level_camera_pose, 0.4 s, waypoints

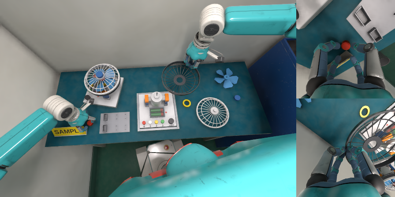R 184 509 370, -1 100 0, -100 -1 -6, 0, tips 0 -6 122, 6 0 122, 0 6 122, -7 0 122. L -311 646 144, -1 100 0, 100 1 6, 39, tips 0 26 123, 26 0 123, 0 -26 123, -27 0 123. Base. Camera 694, -2 93 38, 100 2 0
R546627342499600500400499494000t500500500i500500500m500500500r500500500 L422662286499600500600501506039t500500500i500500500m500500500r500500500 B500500500

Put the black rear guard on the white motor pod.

R520618331500600500405500470000t500530474i462499461m500463461r538499458 L422661286499600500600501506040
